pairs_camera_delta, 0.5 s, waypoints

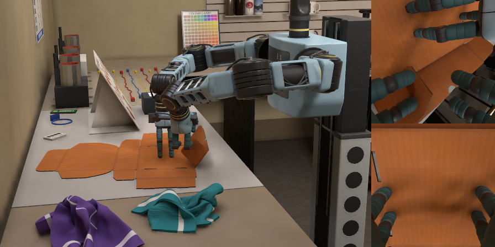R -68 84 1846, 2 97 26, 5 26 -96, 105, tips 19 -60 131, 19 61 131, -19 61 131, -19 -60 131. L 4 51 1741, 16 59 79, 16 -81 57, 37, tips 19 27 111, 19 -26 111, -19 -26 111, -19 27 111. Base. Camera 575, -2 -97 -26

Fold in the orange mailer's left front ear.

R: position x=+2 y=+10 z=+3 rotation rx=-0.2 ry=-0.1 rz=-0.2 grip=-2 thumb thumb_x=+0 thumb_y=+2 thumb_z=+1 index index_x=+0 index_y=+0 index_z=-1 middle middle_x=+0 middle_y=-1 middle_z=+1 ring ring_x=+0 ring_y=+2 ring_z=+2 | L: position x=+34 y=+14 z=+28 rotation rx=+0.0 ry=+4.8 rz=+1.3 thumb thumb_x=+0 thumb_y=+0 thumb_z=+0 ring ring_x=+0 ring_y=+1 ring_z=+1 | base forward=+0 left=+0 turn_left=+0.0
